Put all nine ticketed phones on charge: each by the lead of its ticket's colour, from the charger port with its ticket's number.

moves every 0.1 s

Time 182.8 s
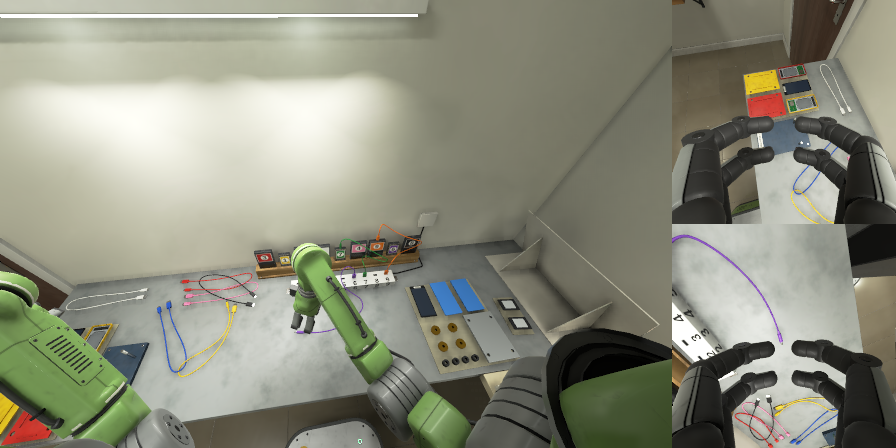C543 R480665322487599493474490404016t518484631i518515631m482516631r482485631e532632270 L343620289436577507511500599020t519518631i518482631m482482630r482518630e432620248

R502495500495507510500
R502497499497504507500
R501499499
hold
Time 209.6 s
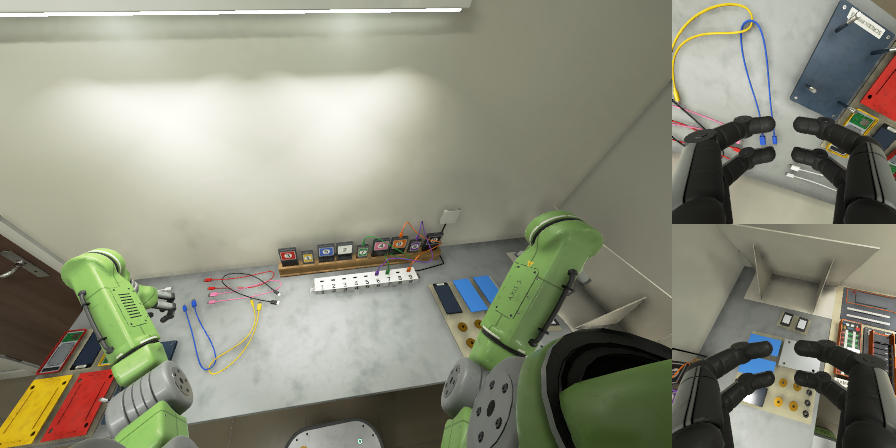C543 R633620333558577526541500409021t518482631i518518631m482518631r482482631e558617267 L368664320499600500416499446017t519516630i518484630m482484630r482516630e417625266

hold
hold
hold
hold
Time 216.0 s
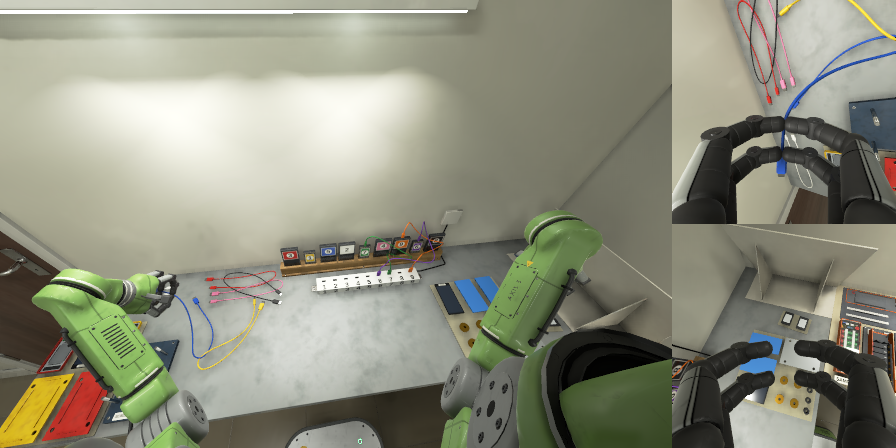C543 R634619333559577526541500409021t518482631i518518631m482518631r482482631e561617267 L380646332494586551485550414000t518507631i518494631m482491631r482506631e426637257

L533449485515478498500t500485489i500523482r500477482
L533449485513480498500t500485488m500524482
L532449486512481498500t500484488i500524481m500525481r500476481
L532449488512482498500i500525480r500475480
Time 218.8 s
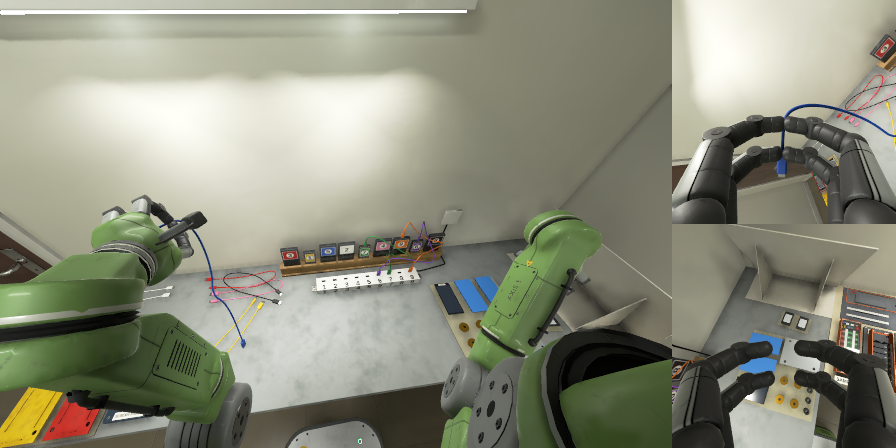C543 R634619334559577526541500409021t518482631i518518631m482518631r482482631e560617267 L426566318458541581540588476000t519506631i518494631m482491631r482506631e452617261

hold
hold
hold
hold
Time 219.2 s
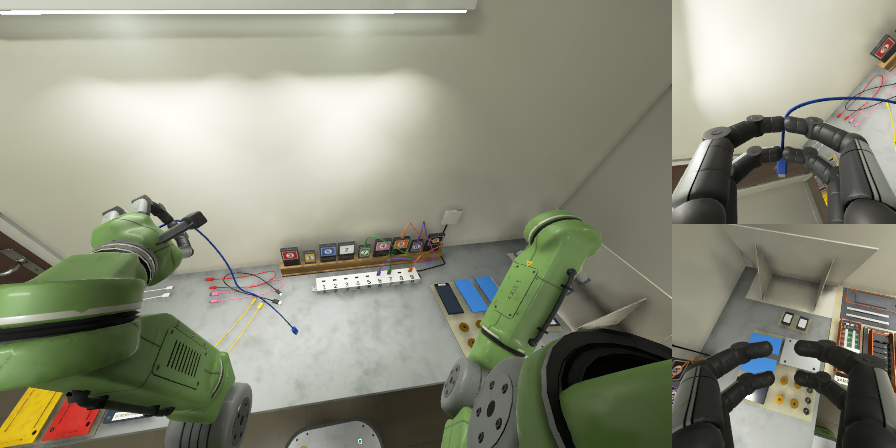C543 R634619334559577526541500409021t518482631i518518631m482518631r482482631e560617267 L426566318458541581540588476000t519506631i518494631m482491631r482506631e452617261

hold
hold
hold
hold
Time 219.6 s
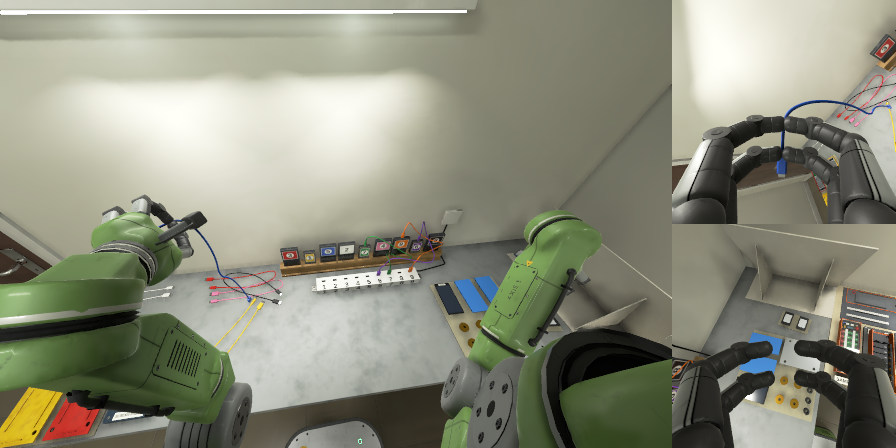C543 R634619334559577526541500409021t518482631i518518631m482518631r482482631e560617267 L426566318458541581540588476000t519506631i518494631m482491631r482506631e452617261

hold
hold
hold
hold
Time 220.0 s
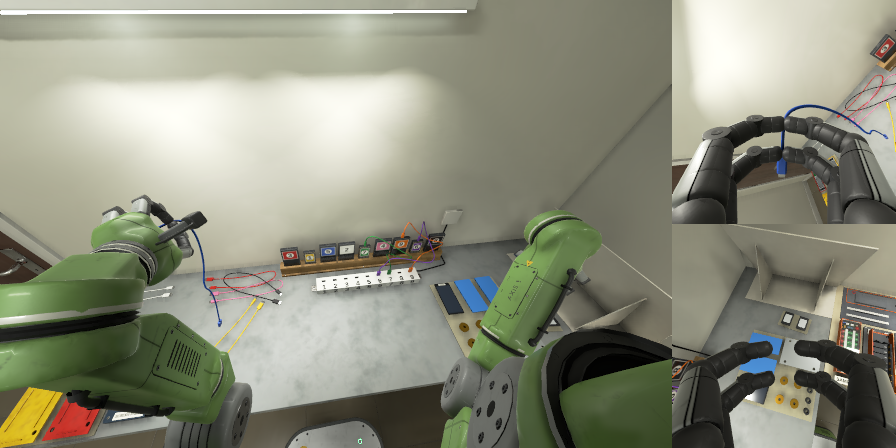C543 R634619334559577526541500409021t518482631i518518631m482518631r482482631e560617267 L426566318458541581540588476000t519506631i518494631m482491631r482506631e452617261

hold
hold
hold
hold
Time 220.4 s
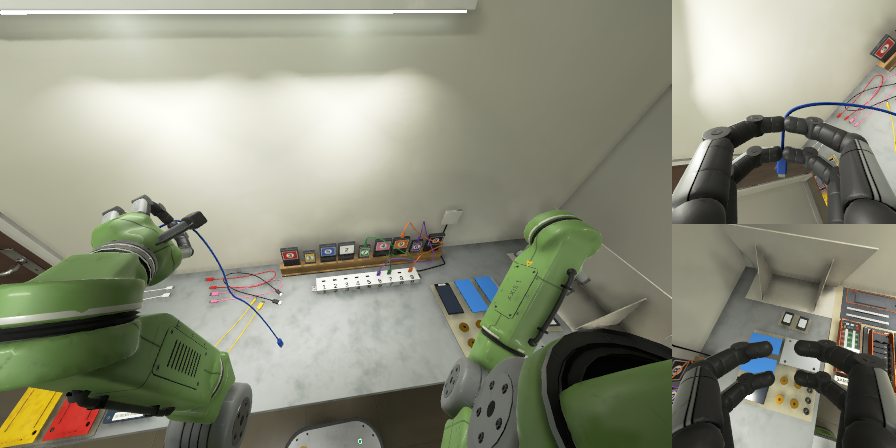C543 R634619334559577526541500409021t518482631i518518631m482518631r482482631e560617267 L426566318458541581540588476000t519506631i518494631m482491631r482506631e452617261

hold
hold
hold
hold
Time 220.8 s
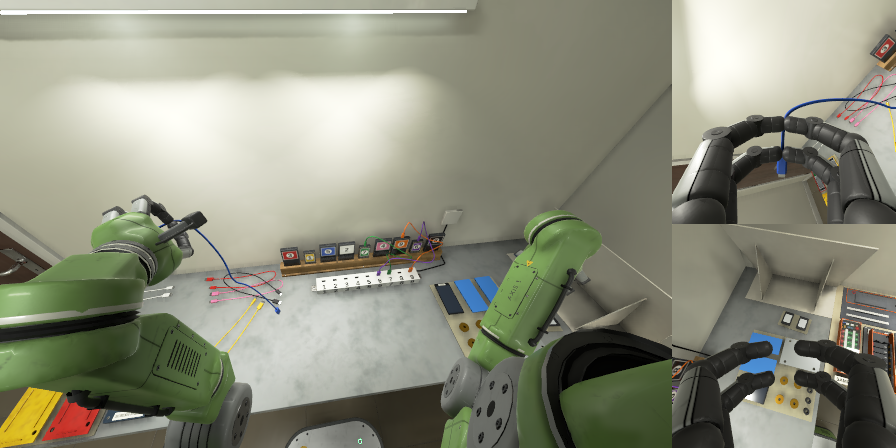C543 R634619334559577526541500409021t518482631i518518631m482518631r482482631e560617267 L426566318458541581540588476000t519506631i518494631m482491631r482506631e452617261

hold
hold
hold
hold
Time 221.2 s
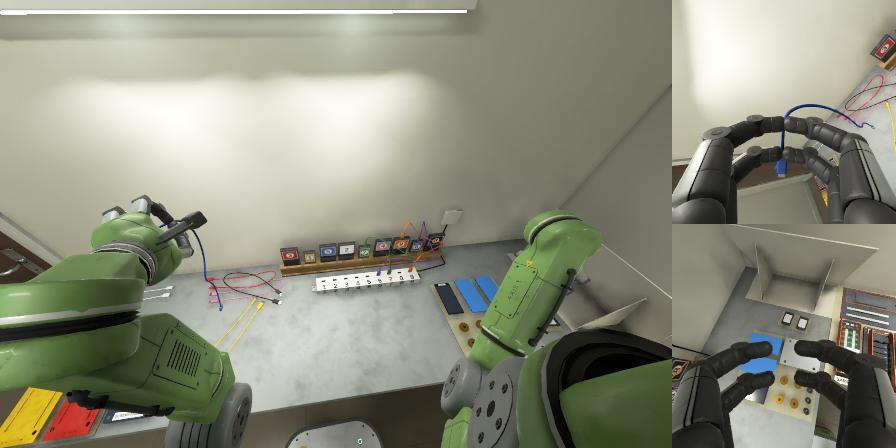C543 R634619334559577526541500409021t518482631i518518631m482518631r482482631e560617267 L426566318458541581540588476000t519506631i518494631m482491631r482506631e452617261

hold
hold
hold
hold
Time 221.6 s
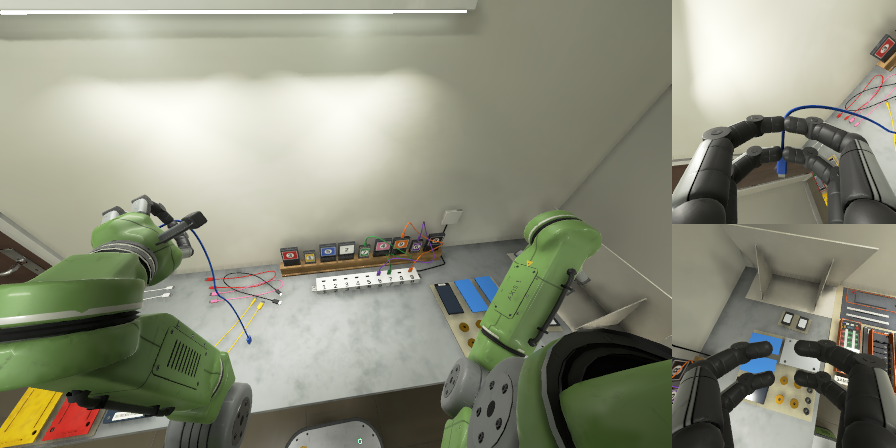C543 R634619334559577526541500409021t518482631i518518631m482518631r482482631e560617267 L426566318458541581540588476000t519506631i518494631m482491631r482506631e452617261

hold
hold
hold
hold
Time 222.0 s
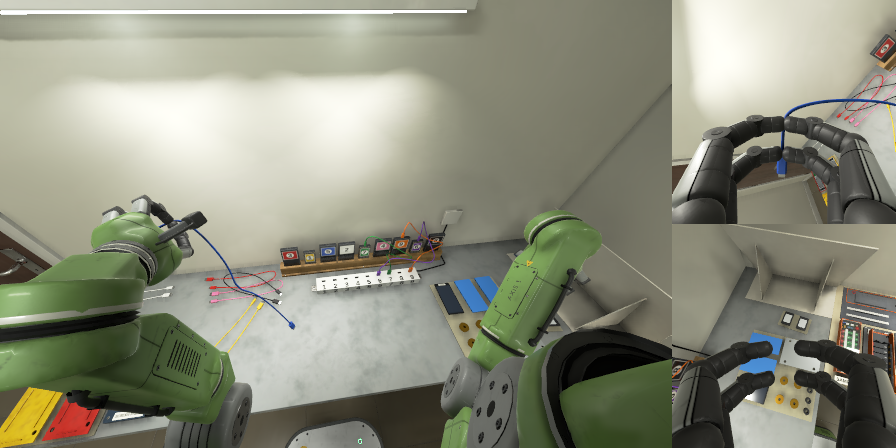C543 R634619334559577526541500409021t518482631i518518631m482518631r482482631e560617267 L426566318458541581540588476000t519506631i518494631m482491631r482506631e452617261

hold
hold
hold
hold
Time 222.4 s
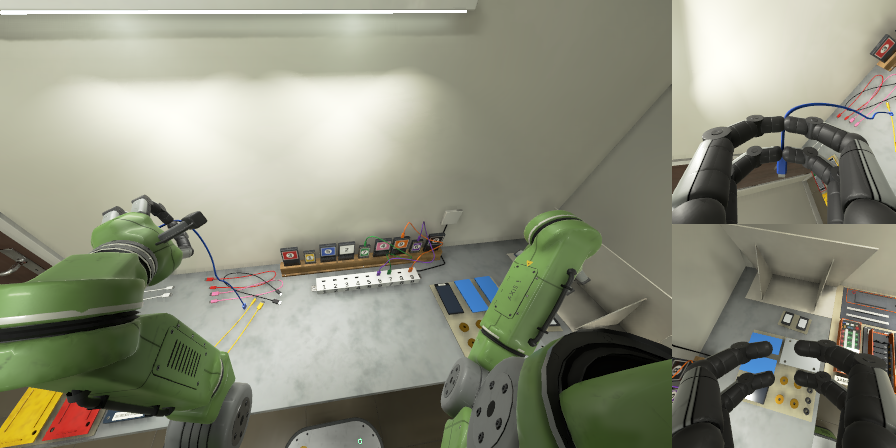C543 R634619334559577526541500409021t518482631i518518631m482518631r482482631e560617267 L426566318458541581540588476000t519506631i518494631m482491631r482506631e452617261

hold
hold
hold
hold
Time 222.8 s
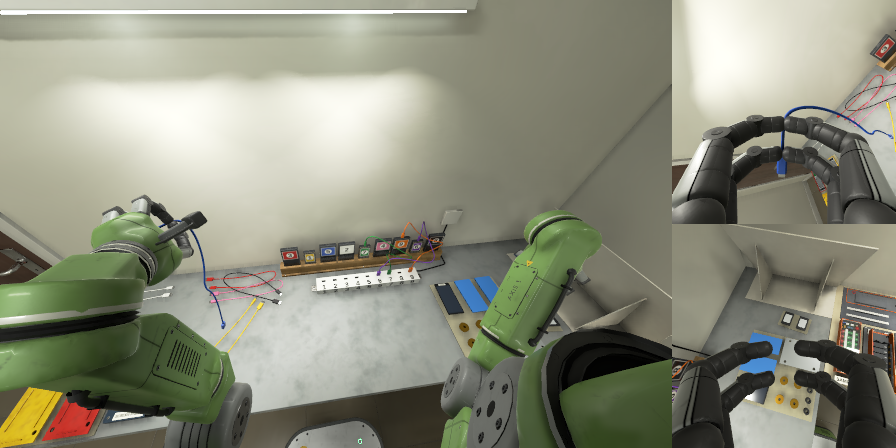C543 R634619334559577526541500409021t518482631i518518631m482518631r482482631e560617267 L426566318458541581540588476000t519506631i518494631m482491631r482506631e452617261

hold
hold
hold
hold
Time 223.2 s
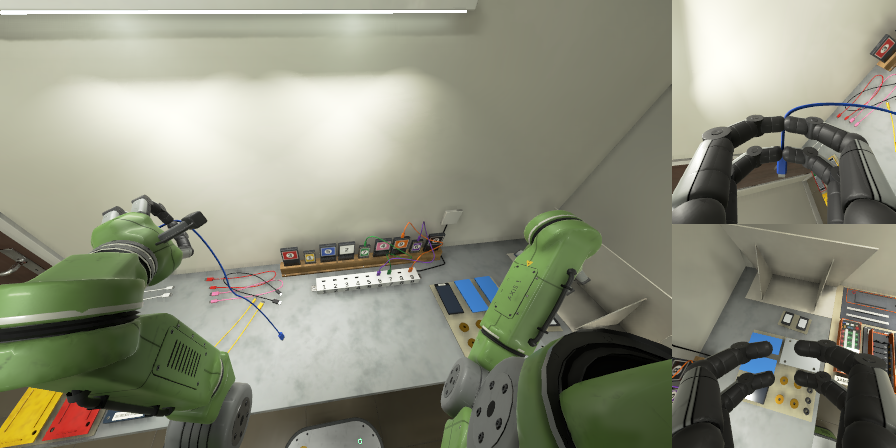C543 R634619334559577526541500409021t518482631i518518631m482518631r482482631e560617267 L426566318458541581540588476000t519506631i518494631m482491631r482506631e452617261

hold
hold
hold
hold
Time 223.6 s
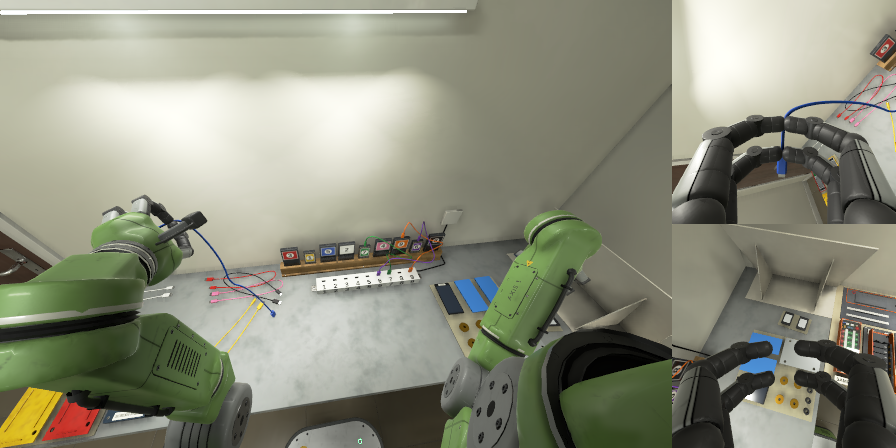C543 R634619334559577526541500409021t518482631i518518631m482518631r482482631e560617267 L426566318458541581540588476000t519506631i518494631m482491631r482506631e452617261

hold
hold
hold
hold
